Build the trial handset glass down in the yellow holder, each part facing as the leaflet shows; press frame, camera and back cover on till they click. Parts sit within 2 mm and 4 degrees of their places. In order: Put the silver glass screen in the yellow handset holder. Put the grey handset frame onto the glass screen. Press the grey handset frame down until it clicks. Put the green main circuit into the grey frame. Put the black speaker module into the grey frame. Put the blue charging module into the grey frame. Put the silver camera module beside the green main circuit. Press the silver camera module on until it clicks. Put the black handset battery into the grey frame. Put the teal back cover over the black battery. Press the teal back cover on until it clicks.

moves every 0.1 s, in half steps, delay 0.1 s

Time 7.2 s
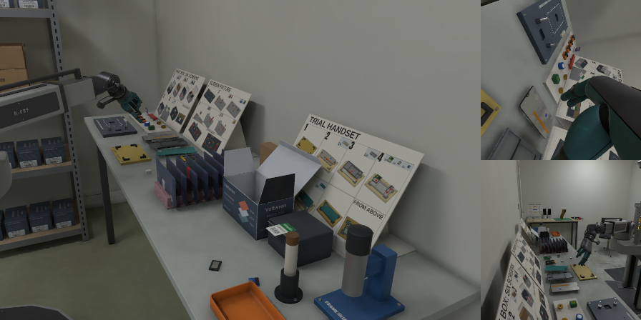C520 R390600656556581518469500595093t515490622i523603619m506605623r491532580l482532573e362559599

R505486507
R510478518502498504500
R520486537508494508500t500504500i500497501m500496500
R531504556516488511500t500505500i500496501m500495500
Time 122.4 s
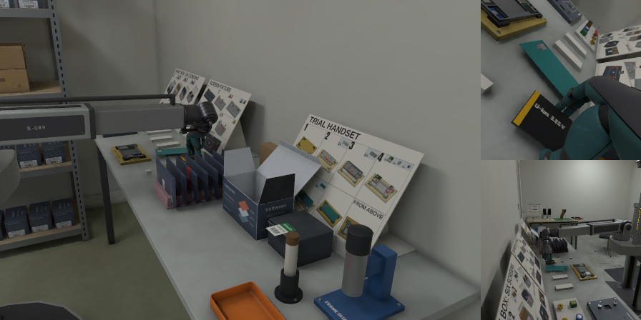C520 R454629617503600506452496588056t515510622i524581623m506582623r491531578l482533570e448578578

Rt501508499i500496500m500495500r500499496l502499496
Rt501508499i500495500m500494500r500499496l502500496
Rt500507499r500499496l501500496
Rr500499496l501499496
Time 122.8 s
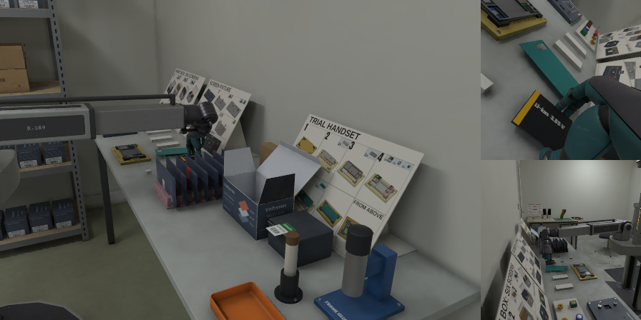C520 R454629617503600506452496588054t516512622i524581623m506581623r492530573l483532564e448578578

Ri499495500r500499496l500499496
R502496499r500499496
R500492500r500499496
R494480501500502500500
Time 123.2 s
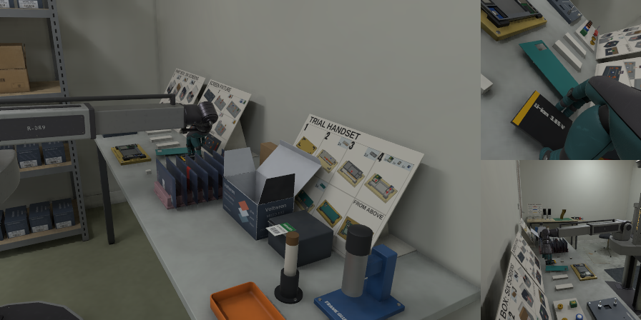C520 R454628617503600506452496588054t515512622i524581623m506581623r492529569l483531560e448578578

R485470500500508500500
R461468501500520500500r500500497
R439474505498530501500
R424480506498542501500
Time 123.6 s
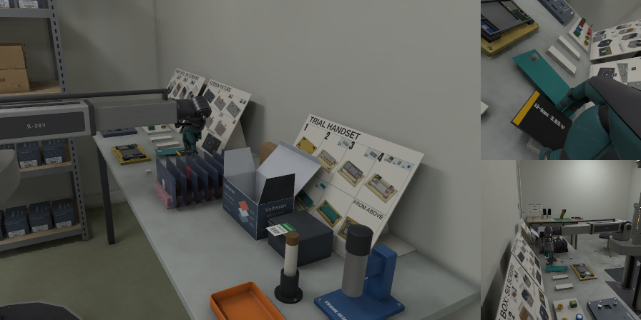C520 R448623618503600505462497592054t515512622i524581623m506581623r492528567l483531559e442574577

R421484508500550500500
R417488510500554500500
R419492509501554502500
R418496507501556502500
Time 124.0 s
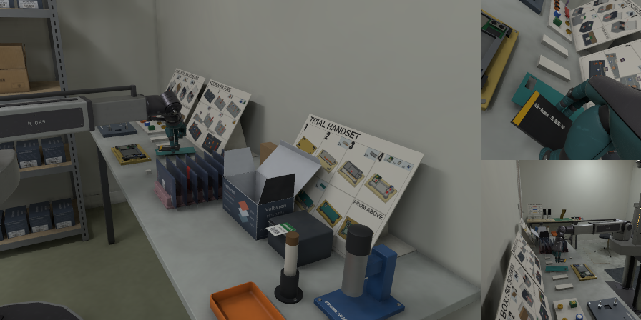C520 R433620620504600503493498600054t515512622i524581623m506581623r492528567l483531559e416571575

R418498507500556500500
R419498509500554500500
R417498510500556500500
R419502509501556502500
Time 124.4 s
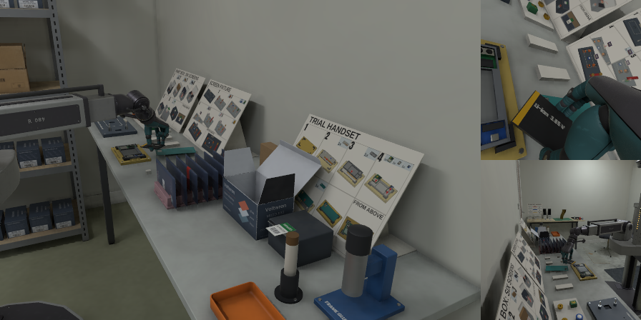C520 R413620622505600501539498592054t515512622i524581623m506581623r492528567l483531559e389570575

R421504508501554502500
R421506508501554502500
R427508508500554500500
R444514507500548500500
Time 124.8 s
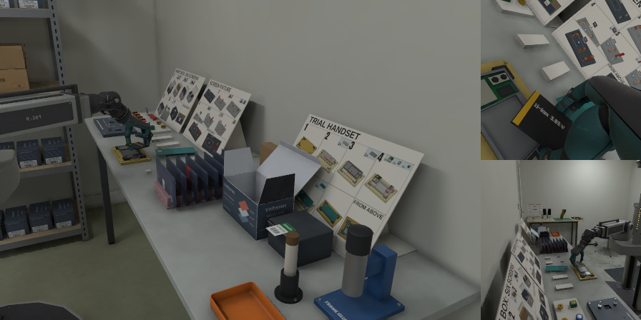C520 R395621624504600499572497569054t515512622i524581623m506581623r492528567l483531559e365571580

R463516505501538502500
R481514502501524502500
R496510500500512500500
R502504499498504501500
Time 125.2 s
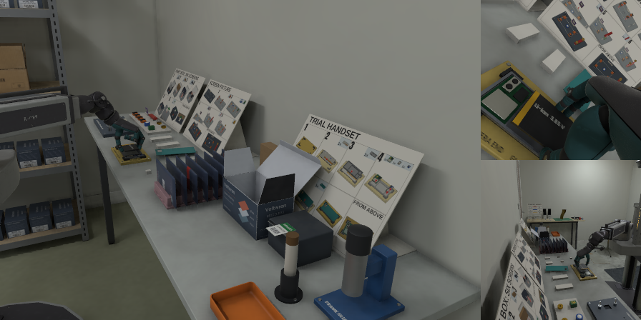C520 R388624625504600499587497550054t515512622i524581623m506581623r492528567l483531559e353573585

R502500499
hold
hold
R502500499491502499500
R500500500481502497500
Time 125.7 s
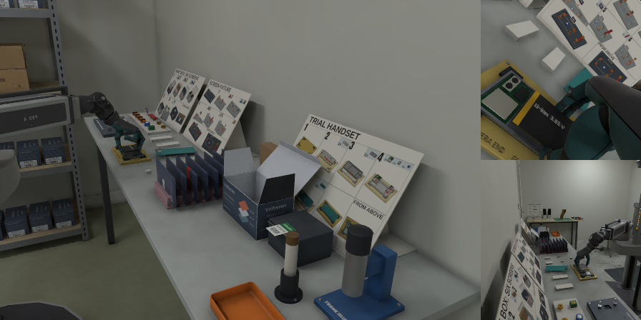C520 R388624625504600498587497549054t515512622i524581623m506581623r492528567l483531559e353574586

R500500500477502497500
R499502498477502497500
R499502498484502498500
R502500499
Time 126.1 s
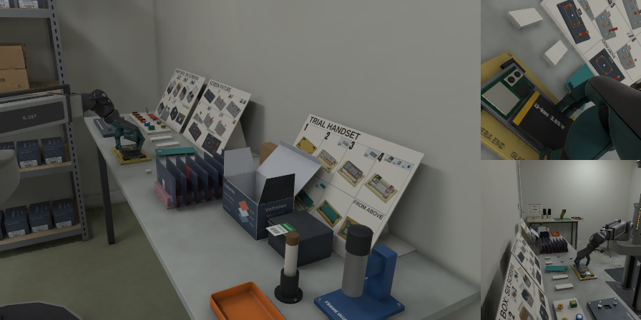C520 R387624624506598483588503547054t515512622i524581623m506581623r492528567l483531559e352573593

R504500500
R506500499
R504502498503500497500
R499502498503500492500
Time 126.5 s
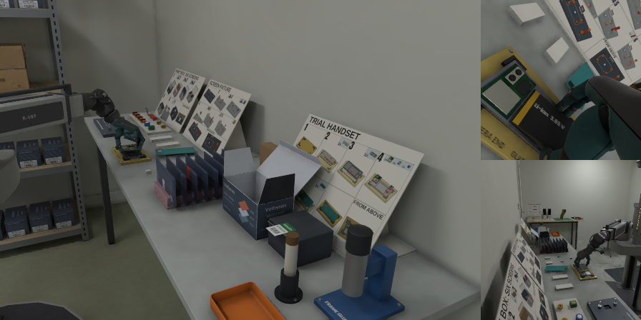C520 R388625624506598480588504547054t515512622i524581623m506581623r492528567l483531559e352573594

R497502499501500493500
R500502500500500496500
R501502502t499506499i500495500r500501498
Rt499505499i500496500m500495499r500501499
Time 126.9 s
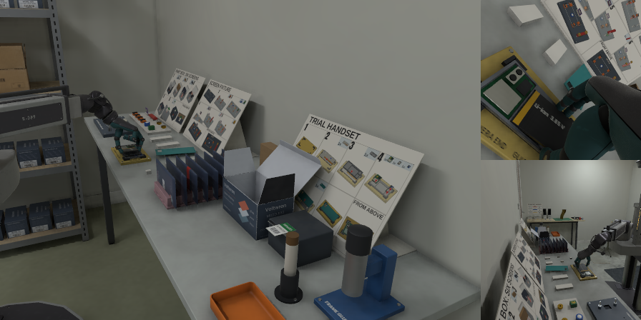C520 R388625625511598481588499547054t515512622i524581623m506581623r492528567l483531559e350575594

Rt500502500i500499500m500498500r500500499
Rt501500500i500501500m500501500r500499500
Rt500499500
Ri500502500m500501500
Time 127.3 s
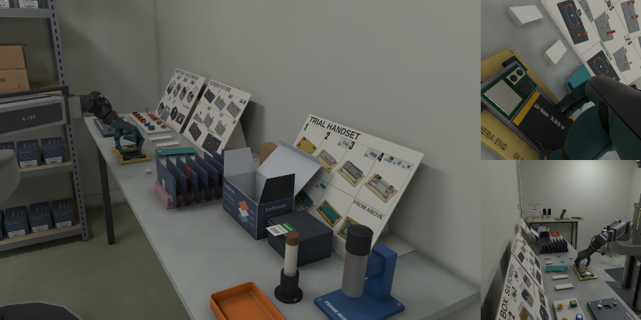C520 R387625625511598481588498547055t515511622i523581623m506581623r492529567l483531559e350575594

Rt500499500m500501500
Rt500497500i501504500m500503500
R502500499t500494500i501508500m500506500r500501503l500500502
Rt500496500i501509500r499502505l500499505
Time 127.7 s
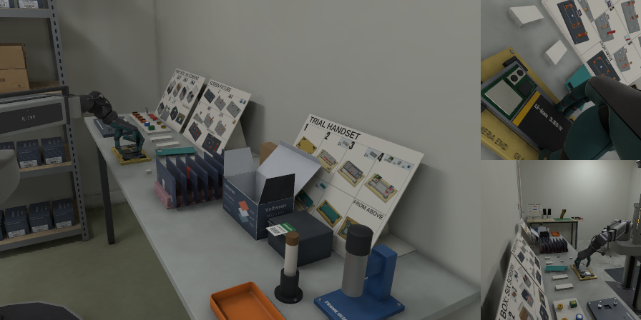C520 R387625625511598482588499547060t515509622i523583623m506584623r492528567l483530559e349575594

Rt500499500i500505500r499501505l500501508
Ri500499500r500500505l500501506
Rr500501504l500501504
R502498499r500501503
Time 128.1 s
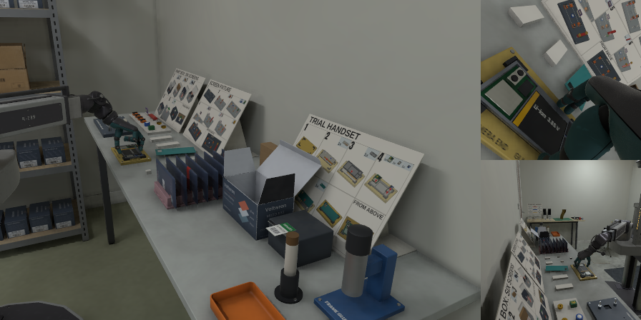C520 R387625625511598481588499547067t515506622i524589623m506588623r492529574l482531566e350575594

R502494499l500501502
R502494499r500501502l500501502
Rl500501502
Rl500501502
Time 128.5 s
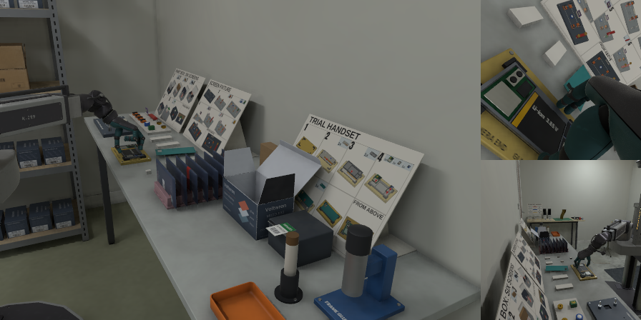C520 R387625625511598481588499547067t515506623i524588623m506588623r492531578l482532569e350574594

Rl500501502
R501498497
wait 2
R502498499
R502494499
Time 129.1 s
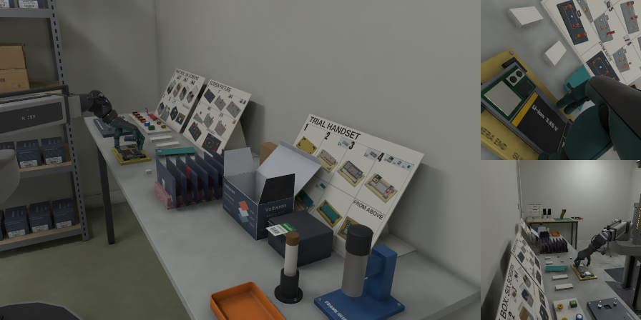C520 R387624625511598481588499547066t515507623i524588623m506588623r492531578l482532570e349574594

R504484498500498500500
R509474501501494502500t500499500i500502500m500502500
R523468503503482501500t500495499i500505499m500505499
R540468507503472503500t500492500i500508499m500508500
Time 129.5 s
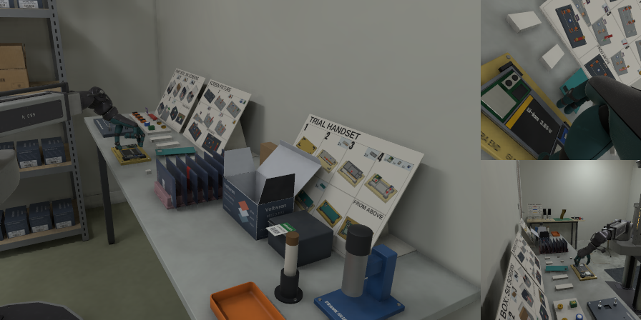C520 R388620625511598482586499550068t515506623i524589623m507589623r492531578l482532570e350572594

R552478510503462503500t500493500
R560484513504454505500t500496500m500504500
R562490512504450505500
R564494512504450505500
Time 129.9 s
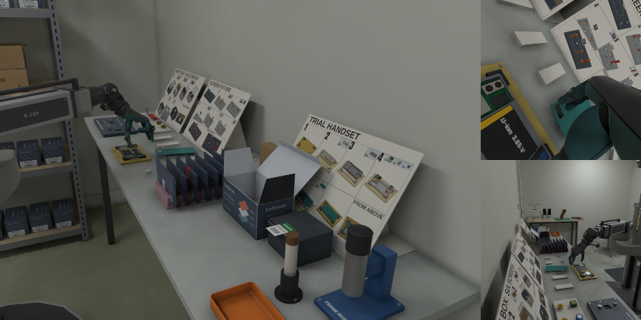C520 R397616628513598487571500570082t515499622i524596621m507596623r492531578l482532570e362567590

R562496512504450505500
R565498513505450507500
R566502513505450507500
R566504513505450507500
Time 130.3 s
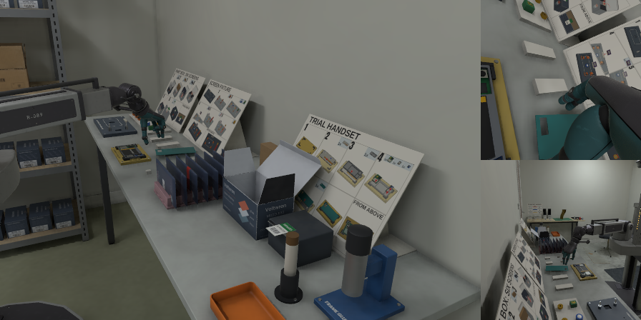C520 R412615632512599495536500593083t515499622i524596621m507597623r492531578l482532570e381566587

R562508512502450506500
R562512512501450506500
R559518511501450506500
R553522512501452506500
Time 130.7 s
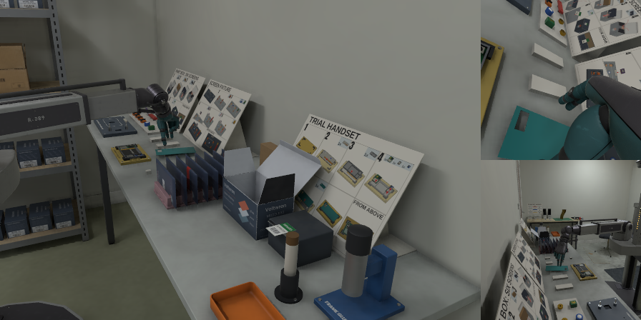C520 R425617635509600500499500600083t515499622i524596621m507597623r492531578l482532570e404567589

R536526508501458506500
R520526502500466504500
R508520499499478503500
R504510498499488503500
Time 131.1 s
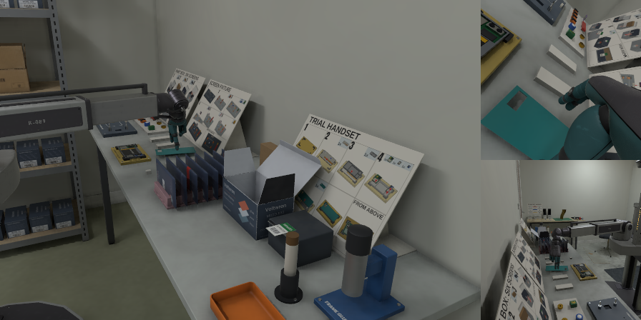C520 R432623637506600502471500596083t515499622i524596621m507597623r492531578l482532570e421572593

hold
hold
hold
R501502497
R501508497
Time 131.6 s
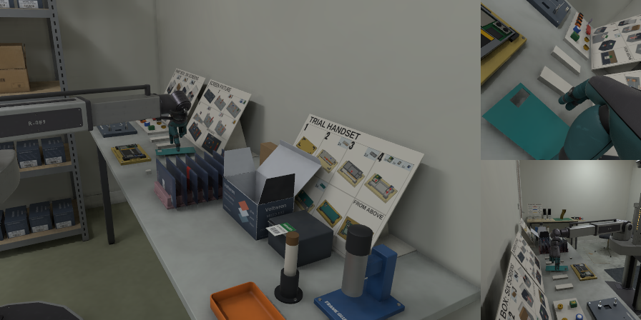C520 R432624637505600501467500595083t515499622i524596621m507597623r492531578l482532570e423573594

R501512497500498500500
R501516497
R501518497
R501518497
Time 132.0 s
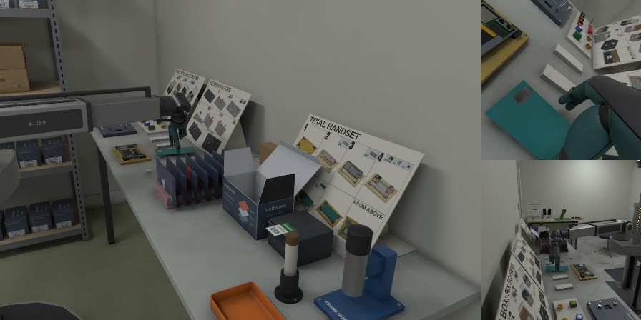C520 R432626636505600501467500594083t515499622i524596621m507597623r492531578l482532570e423575593

R502514499
R502508499
hold
R499500498t500502500i500498500m500498500
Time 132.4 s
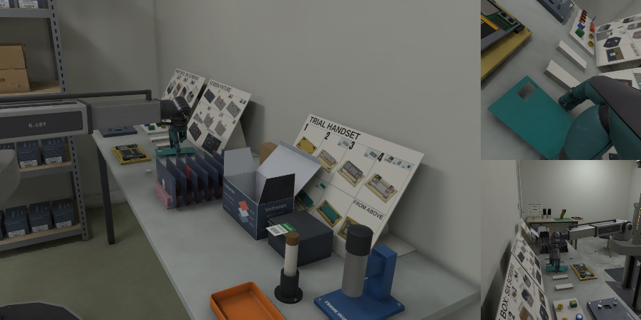C520 R432629636505600501467500594083t515499622i524596621m507597623r492531578l482532570e424578593

Rt500505500i500495501m500495500
Rt500508500i500492502m500492500
R502500499t500508500i500493501m500499500
Rt500502500i500492501m500499500r500500498l501500499
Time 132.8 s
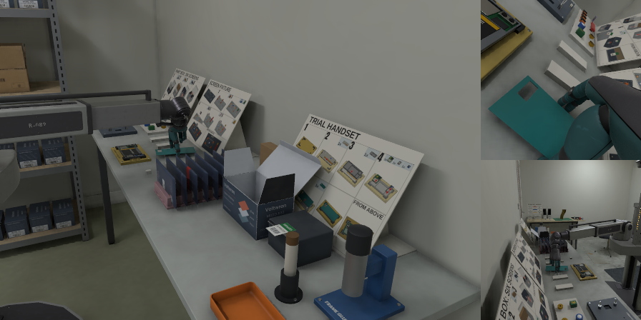C520 R432629636505600501467500594074t515503622i524591622m506592623r492531578l482532570e423578593

Rm500501500r500499496l501499498
Rl501499497
Rt501503500i499497500r500499496l501499497
Rr500499497
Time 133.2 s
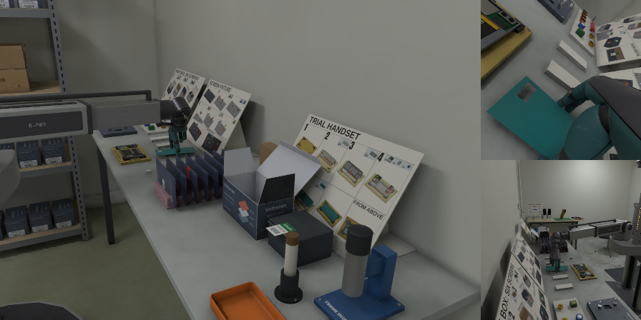C520 R432630636505600501467500594072t515502622i524588623m507592623r492530575l483531567e423578594

hold
hold
R501496497
R501492497
R499482498502502499500
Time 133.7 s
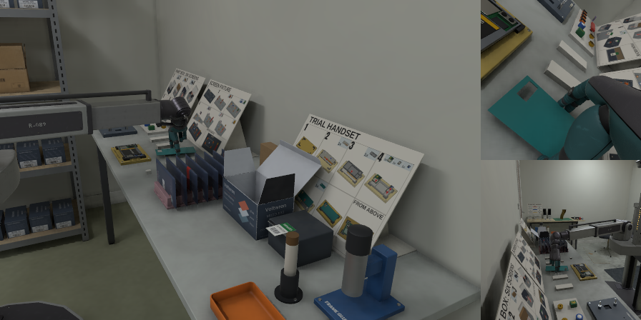C520 R432629636505600501467500594072t515503622i524589623m507592623r492530573l483531566e423578593

R493472499502508499500t500502500r500500498
R474466496500520500500
R453468492500532500500
R440474491500544500500
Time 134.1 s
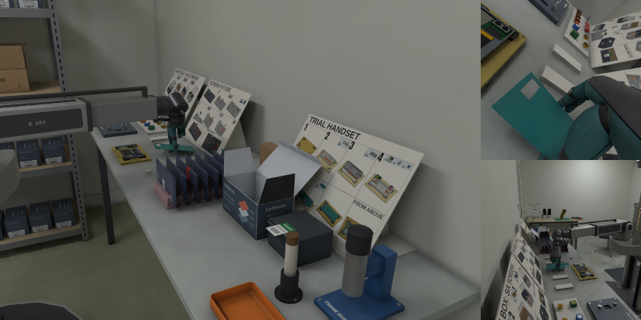C520 R430625636505600502471500596072t515503622i523589623m507592623r492530573l483531565e419574592

R435482491500552500500
R432488490500556500500
R432492490500556500500
R431496491502556499500
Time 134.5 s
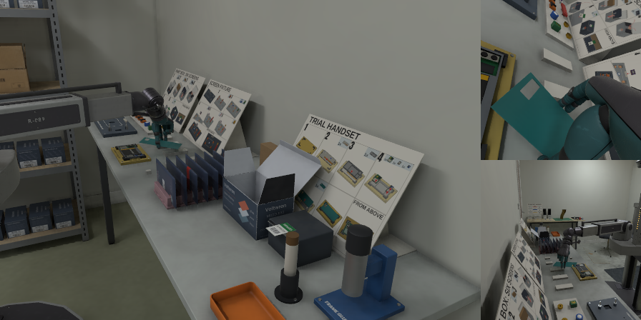C520 R415620634505600499510500599072t515503622i523588623m507592623r492530573l483531565e397570588

R431498491502556499500
R431500491500556500500
R433502492498556501500
R436506493498556501500
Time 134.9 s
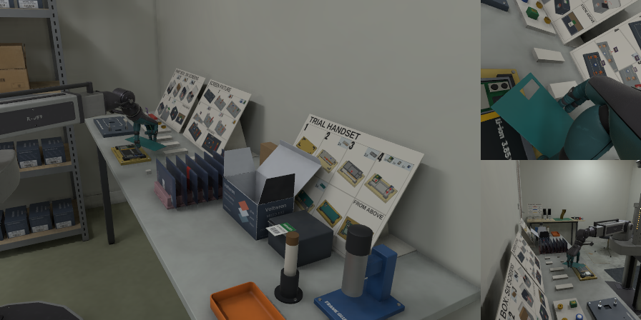C520 R400620632505600498550499587072t515503622i523588623m507592623r492530573l483531565e373570586

R440510493500556500500
R456516493500548500500
R472518495500538500500
R488514497501526502500
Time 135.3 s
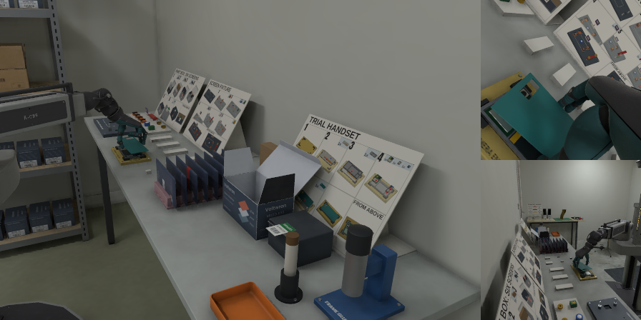C520 R388622631504600496580499561072t515503622i523588623m507592623r492530573l483531565e355572590

R497508499499514503500
hold
Rt499503500i501496501
R502500499
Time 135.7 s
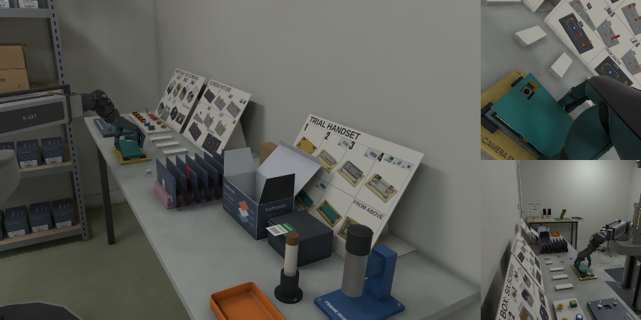C520 R386624631503600496587500550072t515503622i523588623m507592623r492530573l483531565e352573592

hold
R502500499499500498500
R502502499496500495500
R500506500491500493500
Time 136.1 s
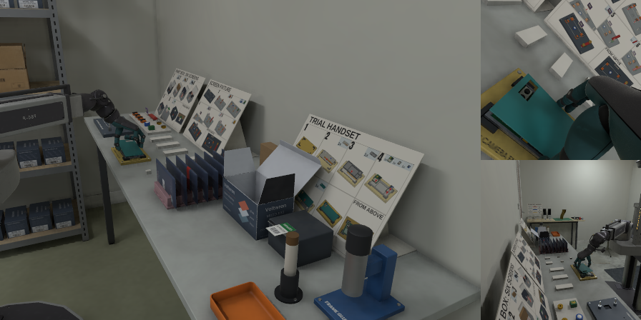C520 R386624631503600495587500550072t514503622i525588623m507592623r492530573l483531565e352573592

R500510500488502492500t501502500i499496500
R500510500487502490500
R502510499
R502508499
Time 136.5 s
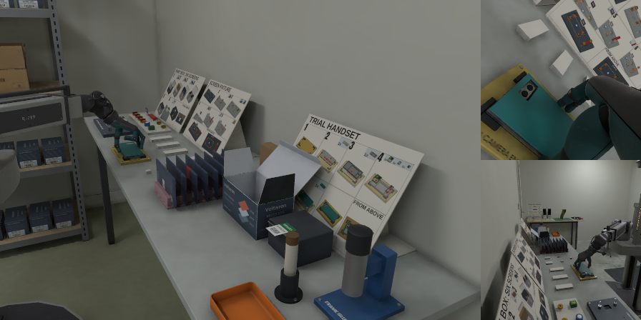C520 R385626631509599487587498549072t514503622i524588623m507592623r492530573l483531565e349575596

hold
R502502499t501502500i499497500
Rt500501500i500499500r500500499
Rt500499500i500501500r500500501
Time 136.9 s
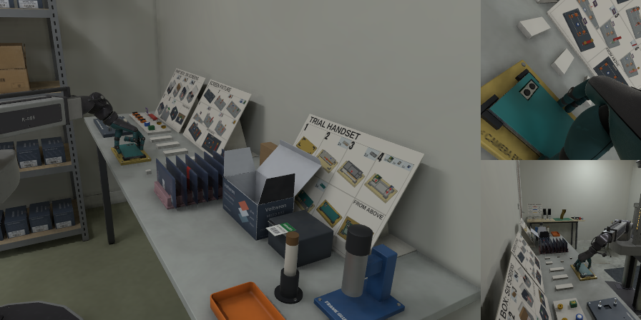C520 R386627631510599486587498549072t515503622i524588623m507592623r492530573l483531565e349576597

Rm500501500r499500500
Rt500499500i500501500m500502500r500500499
Rt500498500i500501500r500500499
Rt500497500i500503500m500504500
Rt500496500i500504499m500504500r500500501l500500501
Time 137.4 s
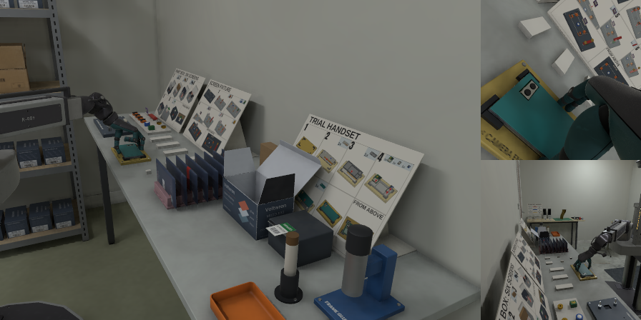C520 R386627631510599486587498549075t515501622i524590622m507593623r492530573l483531565e349576597

Rt500498500i500506499m500502500r499501502l500501502
Ri500503499r499501503
Rr499501503l500501502
R502498499l500501502
